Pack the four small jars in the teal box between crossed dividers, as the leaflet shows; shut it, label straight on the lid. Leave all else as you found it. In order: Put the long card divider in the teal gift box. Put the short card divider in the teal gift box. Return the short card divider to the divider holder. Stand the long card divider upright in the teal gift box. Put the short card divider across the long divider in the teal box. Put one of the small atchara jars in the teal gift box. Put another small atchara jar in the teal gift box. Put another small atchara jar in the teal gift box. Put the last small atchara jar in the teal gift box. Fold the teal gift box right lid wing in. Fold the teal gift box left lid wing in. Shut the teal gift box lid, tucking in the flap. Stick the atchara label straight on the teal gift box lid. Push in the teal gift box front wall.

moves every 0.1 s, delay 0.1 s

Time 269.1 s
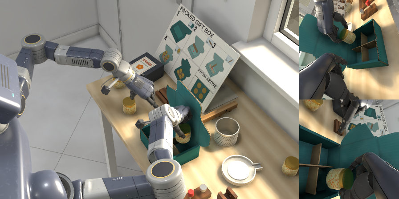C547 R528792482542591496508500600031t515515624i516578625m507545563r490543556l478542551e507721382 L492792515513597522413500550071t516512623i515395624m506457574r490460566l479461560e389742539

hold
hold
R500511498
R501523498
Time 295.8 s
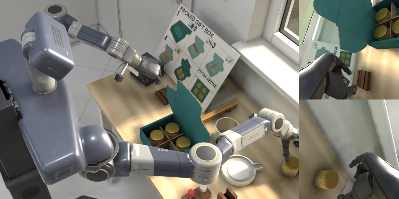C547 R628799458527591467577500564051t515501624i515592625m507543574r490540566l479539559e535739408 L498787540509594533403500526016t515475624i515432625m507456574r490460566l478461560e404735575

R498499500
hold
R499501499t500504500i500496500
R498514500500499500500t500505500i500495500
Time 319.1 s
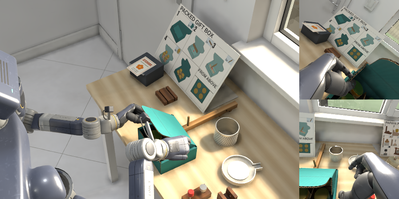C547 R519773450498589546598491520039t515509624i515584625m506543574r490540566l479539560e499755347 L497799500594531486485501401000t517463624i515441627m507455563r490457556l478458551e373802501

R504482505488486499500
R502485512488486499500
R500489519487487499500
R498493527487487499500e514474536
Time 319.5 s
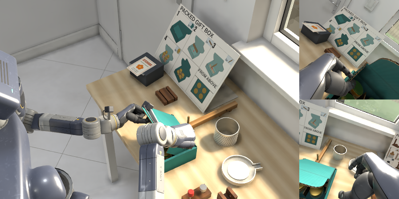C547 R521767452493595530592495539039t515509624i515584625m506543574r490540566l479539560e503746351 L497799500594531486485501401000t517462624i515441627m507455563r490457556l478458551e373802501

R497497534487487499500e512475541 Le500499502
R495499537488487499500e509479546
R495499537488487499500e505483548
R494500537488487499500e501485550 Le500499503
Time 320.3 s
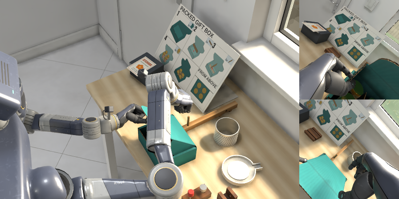C547 R518765478490599491572513568039t515509624i515584625m506543574r490540566l479539560e507730387 L497799500594531486485501401000t517462624i515441627m507455563r490457556l478458551e373803502

hold
hold
hold
R500500500
hold
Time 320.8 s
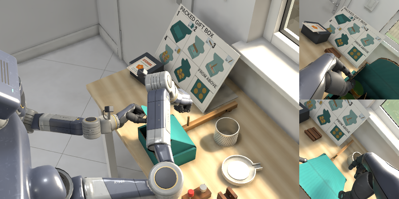C547 R518766478491599492572512568039t515509624i515584625m506543574r490540566l479539560e507730387 L497799500594531486485501401000t517461623i515441627m507455563r490457556l478458551e373802501

hold
hold
R492509496501502499500
R484518493502505498500
R480521491502505497500
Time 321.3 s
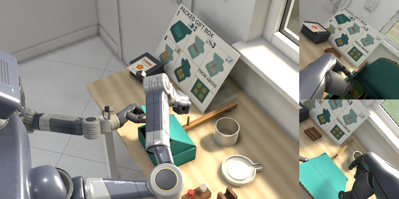C547 R515769477492599493574511566039t515509624i515584625m506543574r490540566l479539560e508731387 L497799500594531486485501401000t517461623i515441627m507455563r490457556l478458551e373802501

R481521491502503497500
R484522493502501498500
R487525494502500497500t500501500i500499500e500511494 Lt502487495i503515495
R491525494504500494500t500506500i500495500m500500499r500500499e500510491
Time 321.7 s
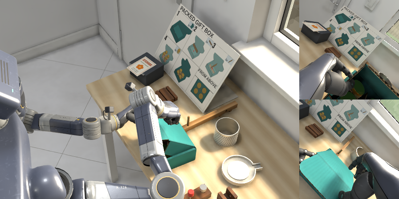C547 R508777474495600497577506564039t515509624i515584625m506543574r490540566l479539560e508736383 L497800500594531486485501401000t514461623i515441627m507455563r490457556l478458551e373802501

R494521495507499491500t501511500i501490500m501500497r500500497l500501498
R496516496510498488500t501514499i501486499l501500497
R497511497512498486500t501502500i500498500m500500501r500500501l500500501
R498509497512498486500i499503500l500500502
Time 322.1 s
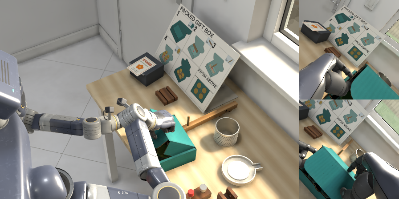C547 R507785473510599508575487565026t514518624i516574625m507543572r490540564l479539557e508741378 L498800500594531486485500401000t515460623i516441627m507455563r490457556l478458551e373802501

R498510497512497486500l500500502
R499510498513496486500i499502500e496518482 Lt504488496i502516495
R500508498512495487500
R501506499507497491500
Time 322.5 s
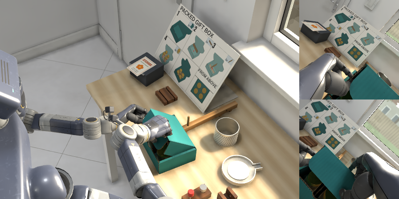C547 R507788473528592528567461563033t515513624i515579625m506543574r490540566l479539560e507748371 L498800500594531486485501401000t516460623i516441627m507455563r490457556l478458551e373802501

Rt500508500i501494500m500500499r500500499l500500499
Rt500510500i501492500m500500497r500500497l500500498
Rt500511499i501491499l501500497
Ri501492499m500500497r500500497 Lt503491497i501512496
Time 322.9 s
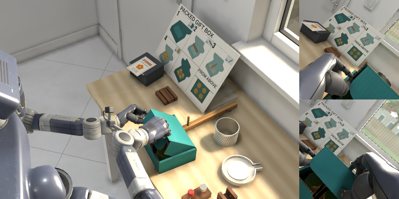C547 R506788473532589531564455563033t515513624i515578625m506543572r490540564l479539558e506751368 L498800500594530486485501401000t516460623i516441627m507455563r490457556l478458551e373802501

Rt500511499m500500497r500500497l501501497 Lt501497499i500504499
Rm500500497 L498498500t500501500i500499500
Rm500500497r500501498 Lt501502500i501498500
L498498501t501503500i500497500
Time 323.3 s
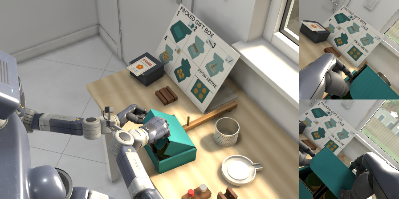C547 R506788473532590531564455563033t515513624i515578625m506543569r490540561l479540555e506751368 L497800500594530485484501401000t514462623i516440627m507455563r490457556l478458551e373802502

Rm500501498r500501498l500501499 L498498502t502504500i500496500
Lt502509501i499493499m500502503r500502504l501502503
L497499502t502510501i499497499m500503505r500501504l500501503
Rl500500499 L496500501t503511501i499500499m500500506r500502507l500501504
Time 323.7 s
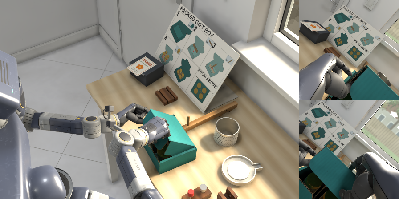C547 R506788473532589532564455563033t515513624i515577625m506544566r490541559l479541554e506751368 L497799501594530485484501401007t513467623i516434627m507456564r490458558l478459552e372801502

L487505497t503510501m500500504l500501502
L477509495i500502499m500500503r500500504l501502504
R502503499t501508500i501495500 L468503509t502506500m500500502r500500502
R501503499501500498500t500505500 L465495523502500502500t500498500m500500502r500500502l501501504e466474526
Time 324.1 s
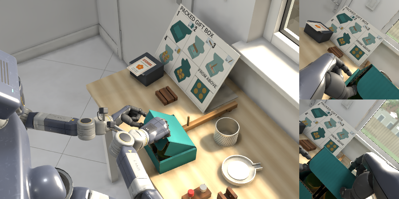C547 R507788473532589532563455563027t515518624i515575625m506544566r490541559l479541553e506751368 L491801500594530484484500401016t516477625i515436626m507457570r490459563l479461557e367800503

R498510497505500494500t500501500i500499500 L472489526507500505500t499493500m500500502r500500502l500500502e475472529
R496516495510499489500t500499500i499500500 L482486523512501508500m499500502r500500502
R494520494513497487500 L490484520515501510500t499495500m499500502
R494520494513495487500e484530480 L493484517515501510500m500500502
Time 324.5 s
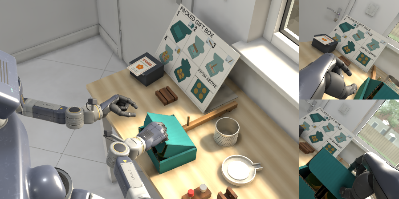C547 R505792472541581542557442558027t516518624i515575625m506544566r490541559l479541553e504758365 L480797511591540488482511402011t515472625i515436625m506457572r490459566l479461559e356789514

R495520495511495489500t499500500e485524482 L494484516515501509500m500499502
R496518496508495492500i501499500e488517485 L494485516515501509500t500499500
R498512497501494498500 L494485516515500509500
R501505497494493503500 L493484516515500508500
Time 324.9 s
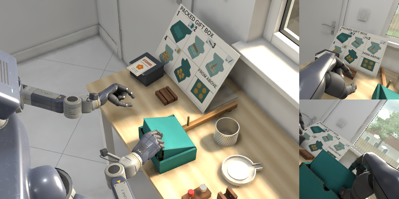C547 R503799471546569556544427553029t516517624i515576625m506544566r490541559l479541553e498769358 L477791519584554497478530407010t515471625i515436625m506457574r490459566l479461559e356779523

R502500497490493506500 L493484516515501509500e501472518
R501500497489493507500t498502499i500497499 L494485514514501508500e502472517
R501500497490493507500 L497491508509501505500
R501500497491493507500
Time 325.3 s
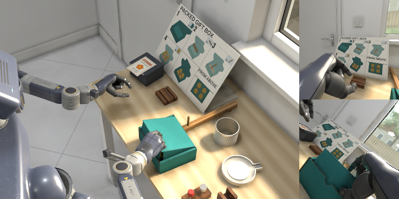C547 R503800470534580550544440567028t515517624i515576625m506544566r490541559l479541553e502758356 L474785526577564509472546416009t515470624i515436625m506456574r490459566l479461559e357768531

R500499498494496505500i500496499
hold
Ri500495500
R499500499i501495500 L499499499
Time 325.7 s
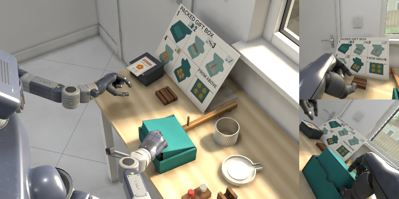C547 R503800470527585546544447573027t515518624i515576624m506544566r490541559l479541553e504749356 L474784526576564509471547416009t515470624i515436625m506456574r490459566l479461559e357767532

R499501499499500500500
R498503499493499504500t500500501i501495500
R498504499487499507500
R498504500485500509500e509450529 Le501500500
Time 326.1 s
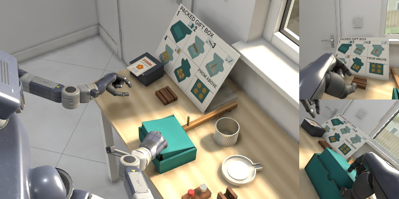C547 R502801469522590537545457578026t515518624i515574625m506544566r490541559l479541553e506740360 L474784526576564509471547416009t515470624i515436625m506456574r490459566l479461559e357767532

R497505500485501509500e505450531
R497507499487500508500
R497509498489500507500
R498511498493500504500
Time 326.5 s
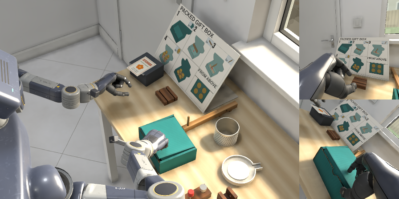C547 R501804469512597520549476584026t515518624i515573625m506544566r490541559l479541553e507726369 L474784526576564509471546416009t515470624i515436625m506456574r490459566l479461559e357767532

R498511499496500502500
R498508499
R499503499i500499500
hold
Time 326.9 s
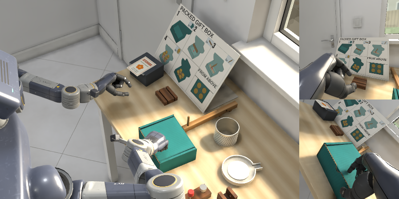C547 R500807468510598516550482585026t515518624i515573625m506544566r490541559l479541553e507723374 L474784526576564509471547416009t515470624i515436625m506456574r490459566l479461559e357767532

hold
Lt500501500i500498501m500500501
Ri501500500 Lt499510502i500488502m499499510
Lt499525502i502475502m498488533
Ri501501500 Lt500535500i505467500m498459548
Lt501533497i508471497m500445540
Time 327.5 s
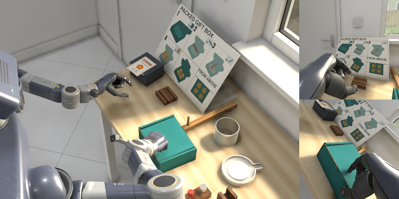C547 R500807468510598516550482585026t515518624i515573624m506544566r490541559l479541553e507724373 L474784526576564509471547416025t514479626i516424627m506456586r490459566l479461559e357767532

Lm502451519
Ri500501501 Li504492498m502472502
Lt500503499m501488499
hold
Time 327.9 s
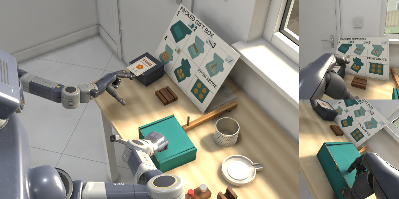C547 R500807468510598516550482585026t515518624i516574624m506544566r490541559l479541553e507724373 L474784526576564509471547416096t515511623i523395625m506399626r490459566l479461559e357767532

hold
Re501512497 Lm500499500
Ri500502501e502526489
Re501535486
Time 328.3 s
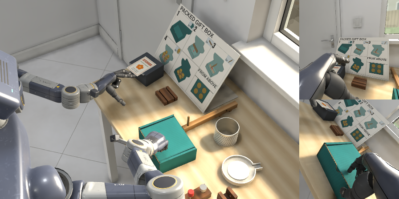C547 R500807468510598516550482585026t515518624i515573625m506544566r490541559l479541553e508725373 L474784526576564509471547416096t515512623i524394624m506394625r490459566l479461559e357767532

Re499538486
Ri500503500e497539487
Re495540488
Re492542491
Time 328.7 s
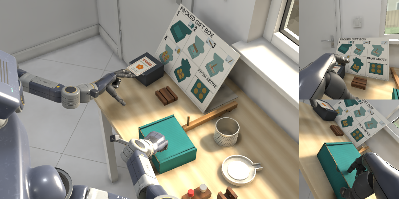C547 R500807468510598516550482585026t515518624i515574625m506544566r490541559l479541553e507740366 L474784526576564509471547416096t515512623i524394624m506394625r490459566l479461559e357766532

Re490542492
Re487542494
Re485542496
Re483541498
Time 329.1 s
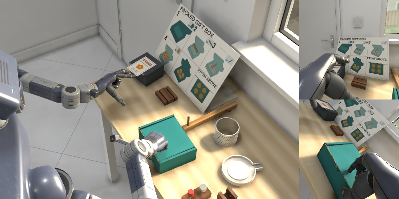C547 R500807468509598516550482585026t515518624i515574625m506544566r490541559l479541553e503758361 L474784526576564509471547416096t515512623i524394624m506394625r490459566l479461559e357767532

Re480540500
R503492500499499501500t500506500i500498501m500499508r500499507l500499506e488523503 L499500504501500501500t500487501i500508501m500508500
R509473501498496501500i500497501 L498503510504500502500t500484501i500512501m500512500
R520465503496492501500 L497503514507500503500t500485501i500512501m500512500
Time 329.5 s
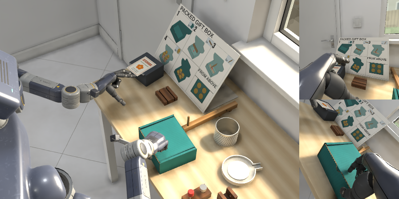C547 R501806468509598515550483585026t515519625i515575625m506544568r490541560l479540554e497772361 L474784526576564510471547417096t515510624i524396625m506395625r490459566l479461559e356766532

R530471505494487501500t500505500i500494500 L496503515507500503500t500488500i500511500m500512500
R537479507494484502500t500504500i500494500 L497503515507500503500t500486500i500511500m500512500
R539481507494483502500t500504500i500494500 L497502514507500503500t500486500i500511500m500512500
R539481507494483502500t500505500i500494500 L497503514507500503500t500487500i500511500m500512500e497491503
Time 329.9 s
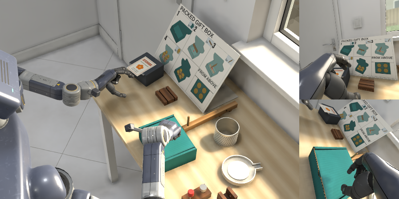C547 R515793471504600507531492595015t515526625i515568626m506543574r490540566l479540559e505756366 L473786534572567517468554422060t515488624i524414626m506414625r490459566l479461559e354763532

R538481507494483502500t500505500i500494500 L497503515507500503500t500490500i500511500m500512500e498491503
R528485505496487502500t500505500i500493500 L497503515507500503500t500491500i500512500m500512500e499493502
R512493502499493501500t500505500i501493500 L497503515507500503500t500496500e499495501
Rt500505500i501493500 L497503514507500503500t500497499i500503499m500502499r500500499e499496501
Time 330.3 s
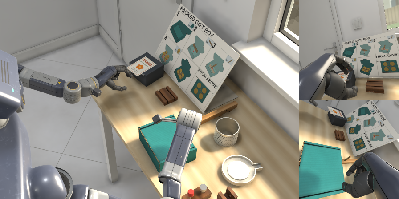C547 R529787474500600500510500599006t515532625i515561626m506543574r490540566l479540559e507750375 L472788542569568524465561428033t515476625i524428626m506428625r490459566l479461559e352759533

Rt500505500i501493500 L497502513507500503500t500499500i500504500m500503500r500501500e500495502
Rt500505500i501493500 L497502514507500503500t500499500i500502500m500501500e500496501
Rt500505500 L498503515507500503500t500495499i500504499m500504499r500500499l500500499e500497501
Rt500505500 L498504515507500503500t499500500i500501500m501500500r499500500l501500500e500498501
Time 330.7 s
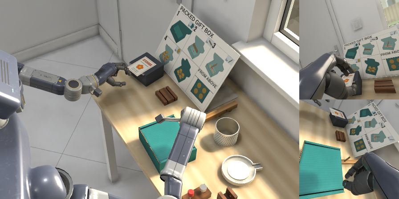C547 R529787474500600500509500600000t515537625i517553626m506543574r490540566l479540559e507750374 L471789548566568531462566435028t515474624i524432626m506431625r490460566l479461559e352757533

Rt500503499i500498499 L497504514507500503500t500496499i500502499m500502499r500500499e501497501
Rt500506498i500495498m500500499r500500499l500500499 L497503514507500503500t500501501i500500501m500501501r500500501l500500501e500495502
Rt500505498i500497499m500500498r500500498 L497502514507500503500t500498500m500501500
Rt500504499i500499500 L497503515507500503500t500494499i500502500m500502500r500499498l500499498
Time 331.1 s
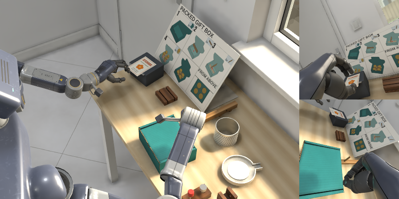C547 R529787474500600500509500600000t515538625i517549625m506543574r490540566l478540559e507750374 L470791555563568537459570442023t515471624i524434625m506433625r490460565l479461559e352756534

Rt500505499m500500499r499500500 L497503515507500503500t500501500i500501500m500501500r499500500l501500500
Rt500506499i500498500 L497503514507500503500r500500501
Rt501507498i501495498m500500499r500500499l501500499 L497503514507500503500i500499500r500500501l500500501
Rt501506498i501496498m500500498r500501498l501500498 L497503515507500503500e503498502
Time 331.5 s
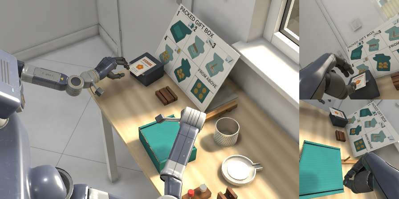C547 R529787474500600500509500600000t515539625i517551625m506543572r490540565l478540558e507750374 L469793562560567545456574449022t515471624i524435625m506434625r490460566l479461559e351756534

Rt500503499i500499500 L497503515507500503500e503498502
Rt500502499i500502500m500500501r500500501l500500501 L498502511505500502500e503500501
Rt500503499 L499501504e502500501
Rt500504499i500499500m500500502 L500500499501500500500
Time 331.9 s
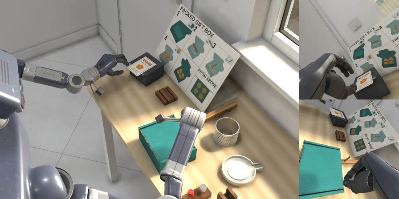C547 R529787474500600500509500600000t514538625i517550625m506543571r490541564l479539557e507750374 L468794569557565551452576456024t515473624i524434625m506434625r490459566l479461559e352755534

Ri500501500
Rt501505499i500500499
Rt501506498i501496498m500500499r500500499l500500499 L499499499
Rm500500497r500500498l500500498
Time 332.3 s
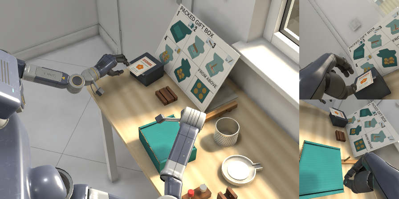C547 R529787474500600500509500600000t514540625i517552626m506543573r490540565l479539558e507750374 L468794569557564551452577457024t515473624i524434625m506434625r490459566l479461559e352755534

R499499498i501495499r500500497
Rm500500497l501500498
Rr500501498
hold
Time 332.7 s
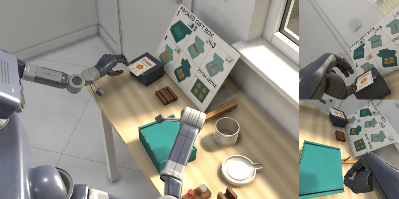C547 R529787474500600500509500600000t515541624i517552626m506544569r490541562l479540556e507750374 L468794569557564551452577457024t515473624i524434625m506434625r490459566l479461559e352755534

Rl500501499
L500501500501500499500t500499500
L501511502505500494500t500495499i500502499m500502499r500500499l500500499
Ri501496499m500500499 L503523504509500490500t500497500i500503500m500503500r500501500l501500500e507540487
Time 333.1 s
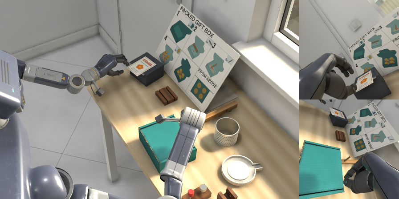C547 R529787474500600500509500600000t515541624i517552626m506543569r490541561l479540555e507750374 L468795569558562552454578458023t515472624i524434625m506434625r490459566l479461559e352756534

Rt501504499 L505530505511501488500t500497500i500501500m500501500e515539488
L507529505511501488500t501495499i500502500m500502500r500500498l500500498e523531492
L510520506507501491500t500501500i500499500m500500501r500499500l500500501e524520497
Rt500504498 L513509508504501496500t500497499i500502499m500502499r500499499l500500499
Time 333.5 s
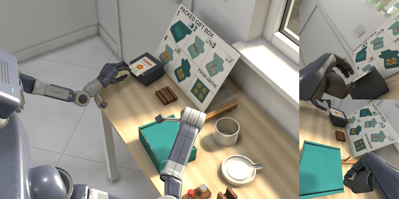C547 R529787474500600500509500600000t515540624i518551626m506543568r490541561l479540555e507750374 L471807572567544560467590471016t515467624i524436625m506437625r490460565l479461558e357772529

L514503511t500502500i500499500m500499500r500500502l500500501
L513500511t500496499i500502500m500502499r500500499l500500499
Ri500497499 L507499507500500499500t500494499i500502500m500502499r500500497l500500497
L502499502r500500497l501500497
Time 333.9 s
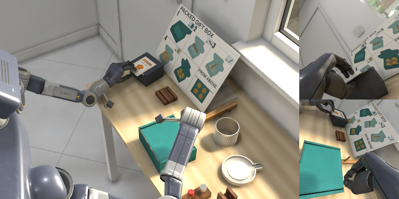C547 R529787474500600500509500600000t514540624i518551626m506543568r490541561l479540555e507750374 L477808577569541560469591473014t515466623i524437625m506437624r490460565l478461558e366774530

Ri500498499 Lr500500497
Lt500503502i500502501m500501502r500500503l500500503
Lt500502502i500502501m500502502
Rt501504499i500500499m500500501 Lt500501502i500503501
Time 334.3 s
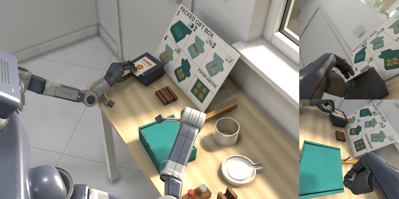C547 R529787474500600500509500600000t514539624i518549625m506543568r490541561l479540555e507750374 L477808577569540560470592473009t515463623i524439625m506439625r490460564l479461557e367774531

Rr500500501l500499501 Lt500497501i500505500m500505500
Ri500501500 Lt500496500i500506500m500505500
Rt500504499m500500501 Lt500495500i500506500m500505500
Lt500495500i500506500m500505500
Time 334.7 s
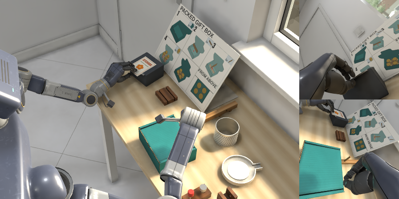C547 R529787474500600500509500600000t514538624i518549625m506543569r490541562l478540556e507750374 L477808577569540560470591473002t515461625i524444626m506444626r490460566l478461559e367774531

Rt500504498m500500501 Lt500497499i500502499m500501499
Lt500493497i499503498m500503498r500500498l501500499
Rl501500501 Lt501491496i498504497m500503497r500500497l501500497
Rl501500500
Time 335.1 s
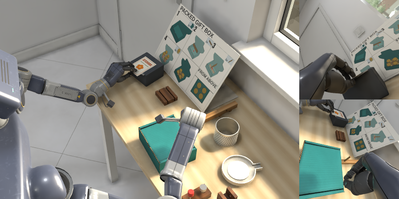C547 R529787474500600500509500600000t514538624i518549625m506543570r490541562l478539556e507750374 L477808577569540560470592473000t515459624i524445626m506445625r490460565l479461559e367774531

Ri500501500m500500499 L499498498t501492497i499506498m499505498r500500497
Rr500500499l500501499 L497492497r500500497l501500498
L495485495t501493498l501500498
Rm500500499 L492475493r500500497l500500498
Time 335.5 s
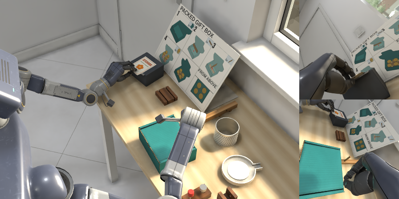C547 R529787474500600500509500600000t514538624i518549625m506543569r490541561l479540556e507750374 L477806577569540560470591473000t515459624i524446625m506446625r490460561l479461556e366774531

L491467492l500500498
Ri500501500 L492463493
L493464491r500499498l500499498
L497468481500501500500e488488502
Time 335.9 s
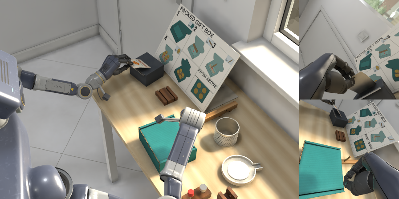C547 R529787473500600500509500600000t514538624i518549625m506543568r490541561l479540555e507750374 L473791574569541560470591473000t515459624i524447625m506447625r491460559l479460553e356768531

L501474470500503500500
L507485459500504500500t500492498r499499498l500499499
L511494452500504500500
L513499448501505500500e511512498
